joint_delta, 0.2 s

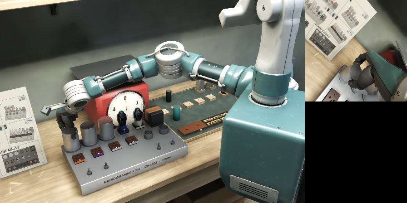R joints 96 9 -111 61 66 -67 82, 725 -8 125, 1 -3 -100, 94 -34 1, 52, tips 15 10 124, 24 76 125, 7 78 125, -10 43 56, -22 41 51. Torso joints 729. Base. Camera -49 640 779, 46 -74 -49, -86 -52 -3

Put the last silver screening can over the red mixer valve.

R499500500501499500502501t500499500i500501500m500501500r500500500l501499501 B500500500
